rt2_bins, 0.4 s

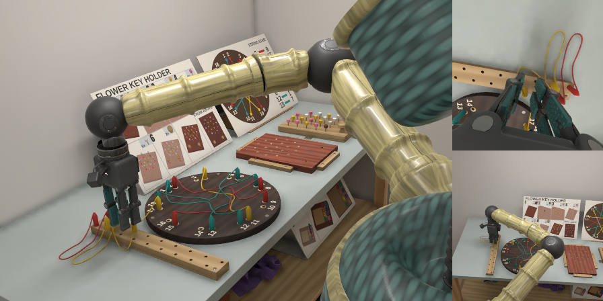R 761 -192 68, -1 0 -100, 100 -10 -1, 23. Camera -7 452 618, 55 -74 -39, -82 -57 -6

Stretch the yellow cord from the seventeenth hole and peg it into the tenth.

0 128 127 113 128 128 128 203
